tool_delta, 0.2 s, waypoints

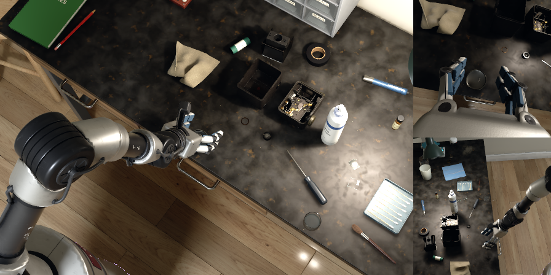R -101 1338 537, 34 81 48, 82 0 -57, 79. Camera 2196, -6 93 36, 100 6 0

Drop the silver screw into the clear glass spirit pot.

R496501508499499501465
